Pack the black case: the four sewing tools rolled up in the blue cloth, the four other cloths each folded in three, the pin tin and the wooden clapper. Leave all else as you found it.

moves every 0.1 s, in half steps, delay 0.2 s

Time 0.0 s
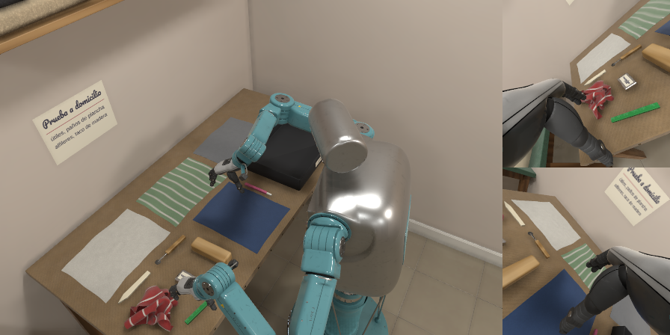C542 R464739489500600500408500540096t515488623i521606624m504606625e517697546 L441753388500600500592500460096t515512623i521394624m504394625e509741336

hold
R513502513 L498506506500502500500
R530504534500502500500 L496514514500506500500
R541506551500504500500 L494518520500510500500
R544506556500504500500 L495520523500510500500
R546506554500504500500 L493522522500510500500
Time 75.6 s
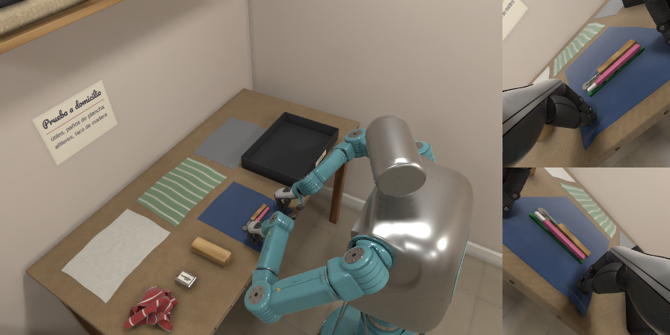C542 R517796507498600501418497557000t513550623i522548625m503548625e594740540 L489796469498600502582503443000t514451623i522450625m504452625e492750382

R520502487 L519502486
R520502487 L520502487
R519502489 L520502487
R517502489 L518502488
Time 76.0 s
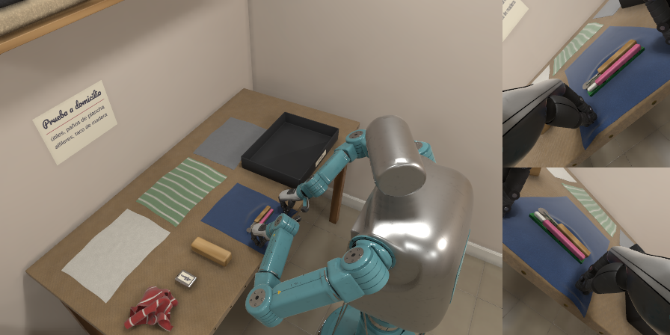C542 R521796505498600501418497557000t513550623i522548625m503548625e596741540 L493796466498600502582503443000t514451623i522450625m504452625e493751380

R514502490 L515502488
R513502492 L513502492
R510502492 L509502494
R505502496
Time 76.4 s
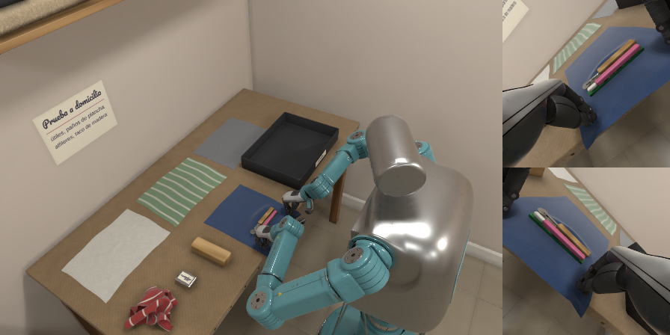C542 R524796502498600501418497557000t513550623i522548625m503548625e597742541 L497796463498600502582502443000t514451623i522450625m504452625e494752379

L501502498
hold
hold
hold
hold
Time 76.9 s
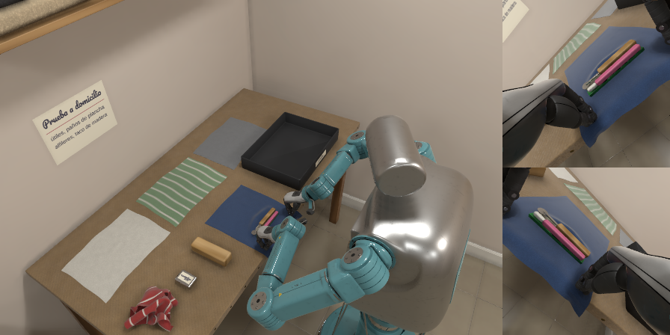C542 R525796502498600501418497557000t513550623i522548625m503548625e597742540 L498796463498600502582502443000t514451623i522450625m504452625e494753379

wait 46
R500498500 L500498500
R500494500t506531483i496478488m502489494e498490503 L500494500t506471483i496522488m501510494
R500490500t504512494i498493496m501498497 L499490502t503490494i498508495m500501498
R500490500t502498500i499499500m501500500 L499490502t502504500i499500499m501498500
Rt502488501i500508501m501507500 Lt502514502i499491501m501491501
R501498498502500501500t502492501i500502500m500503500 L501498498502500501500t502509502i500498500m501496501
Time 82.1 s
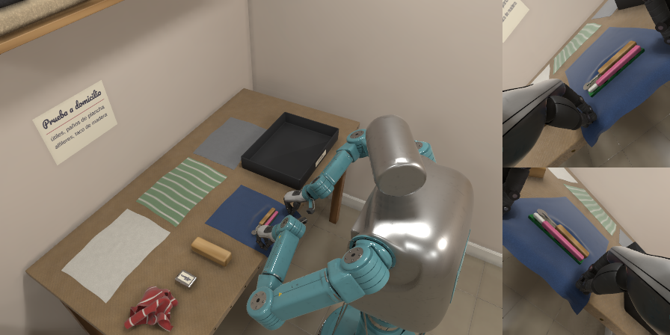C542 R525794502498600501418498557000t513550623i521550625m503549625e597741541 L498794463498600501582502443000t513450622i522450625m503451624e494752379

R502500497502500504500t501488501i501509501m500508501 L504500498502500504500t501514501i500494500m500491501
R505502496504500505500t502494501i500505501m500502501 L505502496504500505500t500505501i500498500m500497501
R507502497504500508500t502492500i500505499m500506500 L505502496504500508500t500508500i499493500m500493500
R505500496504500508500t501499500i500504500m500501500 L506502494504500508500t500503500i499497500m500497500e499500494
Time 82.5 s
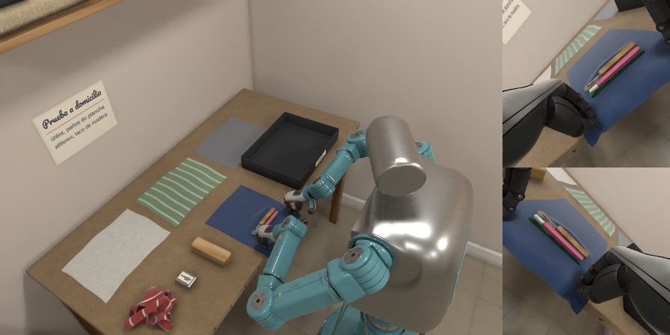C542 R525794501496600502418496557000t514539624i522552626m504556626e597741541 L498794463497600503582504443004t515463624i522443625m504443625e494752379

R506500494506500509500t501495500i500511500m501505499 L508502496506500509500t500507500i500493500m500493500
R508502496508500510500t500499501i500505500m501501500 L508502496508500510500t500502500i500498500m500498500
R508504496508500510500t500493500i500507499m500506500 L509502494507500512500t500507500i500493500m500493500
R508504496508500513500t500498500i500501499m500502500 L509502494508500513500t500502500i500498500m500498500
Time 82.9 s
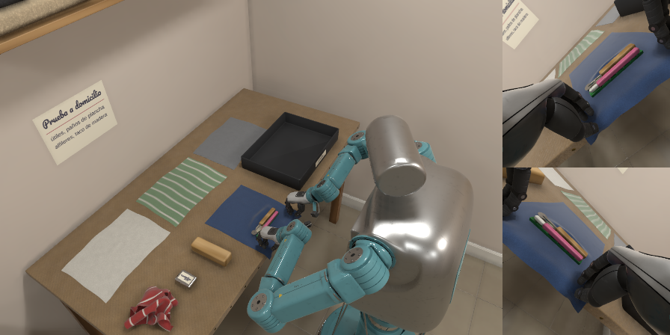C542 R527794501490599506418488556010t515534624i521560626m504559625e598743541 L499794462490599507582512443017t515469624i521437625m504437625e494753377

R509504494508500513500t500493500i500506500m500507500 L508502496508500513500t500507500i500493500m500493500
R509502494508500513500t500498500i500502500m500502500 L509504494508500513500t500502500i500498500m500498500
R508502496510500514500t500493500i500507500m500507500 L508504496510500514500t500507500i500493500m500493500
R505504496510500514500t500498500i500502500m500502500 L506504494510500514500t500502500i500498500m500498500
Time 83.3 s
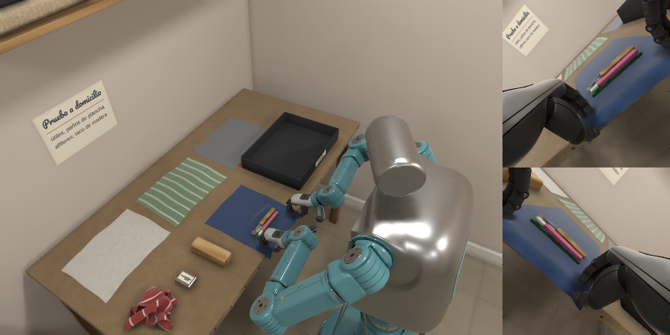C542 R528795500482597512420478555021t515529624i521565625m504565625e600745540 L501795461482597513580522444028t515474624i521431625m504431625e496755375

R505506496510500514500t500494500i500506500m500506500e502510494 L505504496510500514500t501507500i500493500m500494500
R505506496509500516500t500490500i500510500m500510500 L505504496510500514500t501511500i500490500m500490500
R505506496511500517500t500485500i500515500m500515500 L505506496511500517500t500512500i500489500m500488500
R505508496512500518500t500487500i500512500m500512500 L504510498511500519500
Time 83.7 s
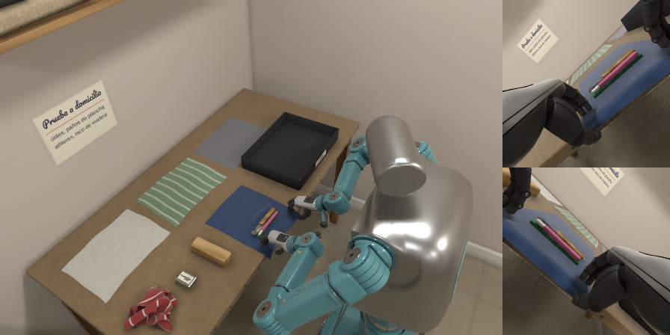C542 R529795499471594519423465553032t515524624i521570625m504570625e601748538 L502795460472594520577535447040t515480624i521425625m504426625e498757373

R504512498514500522500 L504512498514500522500t500504500e512512496
R503514499514500522500 L504514498514500522500e512514496
R504514498514500522500 L504514498514500522500e514516497
R502512497514500522500 L503514499514500522500e516516498
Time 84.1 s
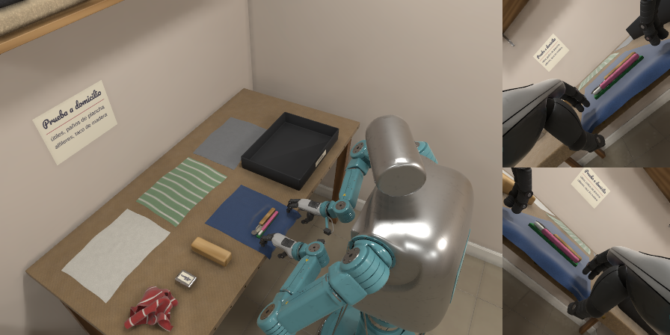C542 R529797499459587528429450549059t515510625i521584625m504584625e602752536 L502797460459587529571550451059t515490624i521416625m504415625e500760372

R501512498514500522500 L501512498516500520500e516514498
R500510500514500519500 L500510500514500519500e514512500
R499510502514500519500 L499510502513500520500e512512503
R496508502512500518500 L496508502512500518500
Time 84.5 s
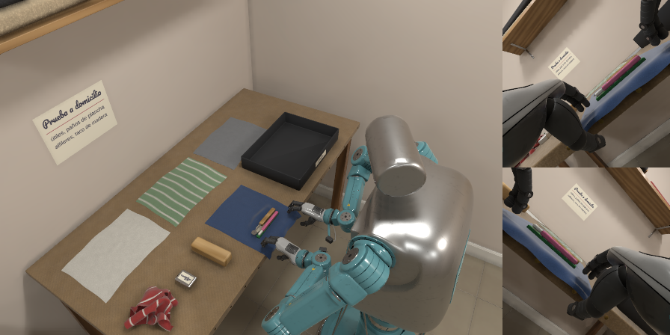C542 R529799499446576537438435543060t515509624i521584625m504584625e602756533 L502799460447576537562565457060t515491624i521416625m504415625e503763371

R495508504509500516500e509518487 L495508504510500514500
R492506504507500512500e512516489 L492504504508500510500
R491502506 L491502506
R490500508 L489500505
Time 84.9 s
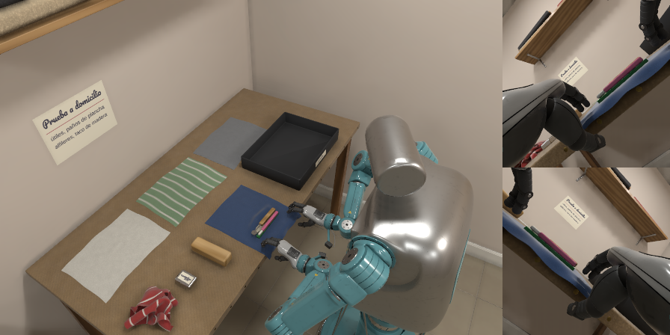C542 R528800500437566542446424537060t515509624i521584625m504584625e603760530 L501800461438566543554576463060t515491624i521416625m504415625e506765372

R490498508 L488500507
R489500509 L488500507
R488500507 L490498508
R492500504 L491498506
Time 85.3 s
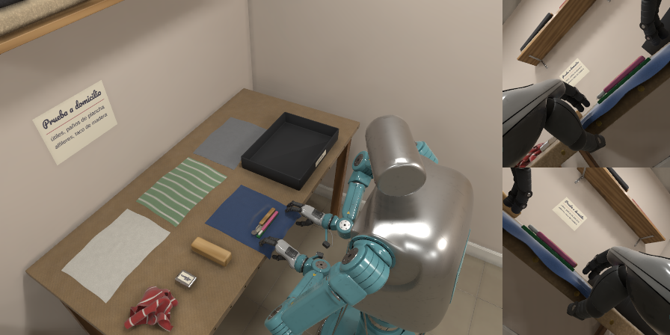C542 R526800501437564543447423536060t515509624i521584625m504584625e603760530 L499800462437564544553576463060t515491624i521416625m504415625e506765373

R496498502
hold
hold
hold
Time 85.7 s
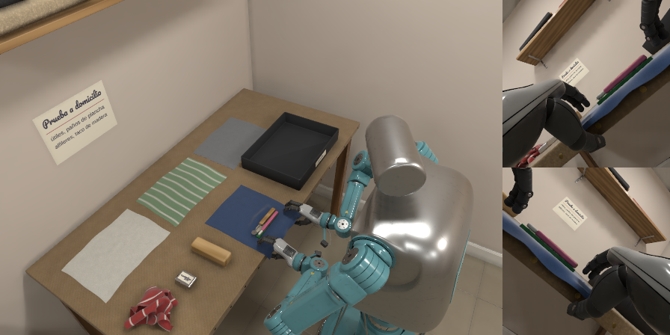C542 R524800502437564543447423537060t515509624i521584625m504584625e603760530 L497800463437564544553576463060t515491624i521416625m504415625e505765373

Rt501504500i500499500m500499500 L501500498t500497500i500501500m500501500
R503498499t501508500i499496500m500498500 L503500499t500493500i500504500m500502500
R504498498t500504500i500496500m500496500 L504498498t500496500m500505500
R505498496t500504500i500497500m500498500 L505496496t500496500i500502500m500502500
R505498496t500501500i500498500m500498500 L505496496t500499500i500502500m500502500
R505496496t500504500i500495500m500495500 L505498496t500496500i500505500m500505500
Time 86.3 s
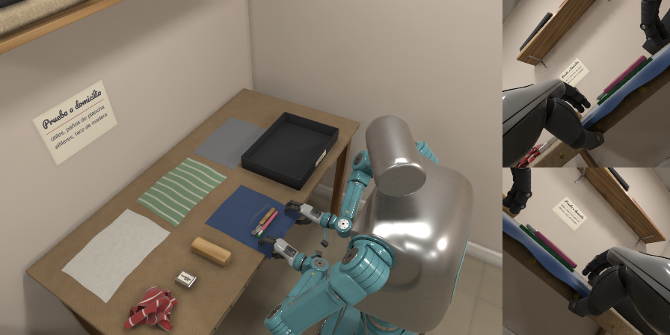C542 R525800502437564543447423537052t515515625i521581625m504582625e603760530 L498800463437564544553576463052t515486624i521420625m504419625e505765373

R505496496t500503500 L506498499
R505496496t500504500i500495500m500495500 L504496498t500496500i500505500m500505500
R504498498t500501500i500499500m500499500 L504496498t499500500i500501500m500501500
R504498498t500505499i500496499m500498499 L504496498t500497500i500503500m500502500
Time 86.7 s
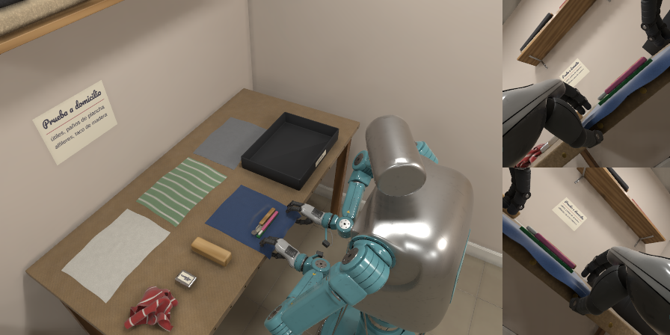C542 R526799501437564543447423537044t515518625i521576625m504577625e604760530 L499799462437564544553576463044t515482624i521424626m504423625e505765372

R504496498t500501500i500498500m500498500 L504496498t500499500m500503500
R504496498t500504500i500496500m500495500 L504496498t500496500i500505500m500505500
R503496499t500503500i500496500 L504496498t500496500i500505500m500505500
R503496499t500504500i500495500m500495500 L504496498t500496500i500505500m500505500
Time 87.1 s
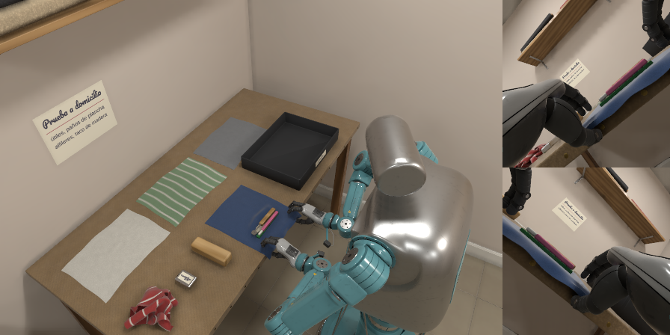C542 R527798500437564543447423537038t515521624i521573625m504574625e604760530 L500798462437564544553576463038t515480624i521427625m504426625e505765372

R503496499t500504500i500496500m500495500 L502496497t500496500i500505500m500505500
R502496497t500504500i500496500m500495500 L502498497t500496500i500506500m500505500
R502496497t500504500i500496500m500495500 L504498498t500496500i500504500m500505500
Rt499504500i500496500m500495500 Lt500496500i500504500m500505500
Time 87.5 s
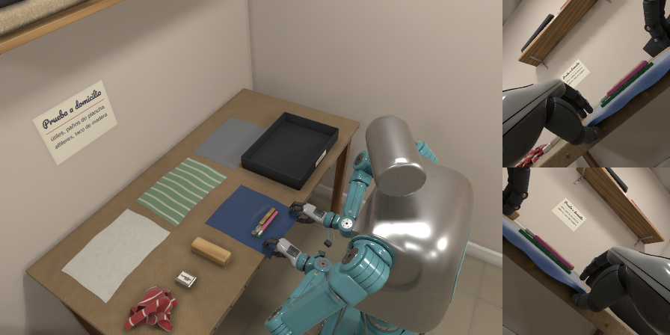C542 R528798500437564543447423537027t516526624i521567625m504568625e604760530 L500797461437564544553576463027t515476624i521434626m504433625e506765372

R503498499t499504500i500496500m500495500 L503498499t500495500m500504500
R504498498t500504500i500496500m500495500 L503498499t500495500i500504500m500504500
Rt500504500i500496500 L504498498t500495500m500503500
R502500497t500504500i500495500m500496500 Lt500495500i500504500m500504500
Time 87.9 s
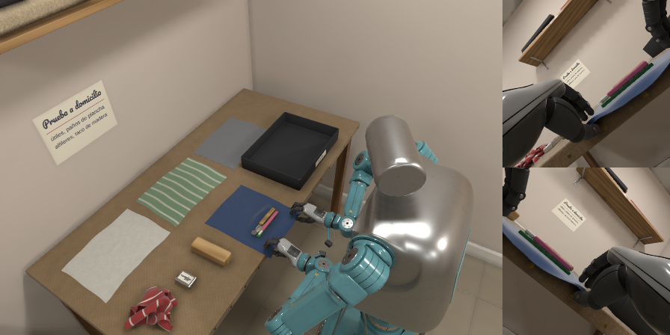C542 R528797500437564543447423537017t515530624i521562625m504561625e604760530 L501797461437564544553576463017t515470624i521439626m504439626e506765371

Rt500504500 L501500498t500495500
R503498499t500502500i500499500m500499500 L501500498t500498499i500503499
R503498499t500506498i500497499m500498499 Lt500494498i500506498m500503499
Rt500504500i500495500m500495500 Lt499496500i500505500m500505500
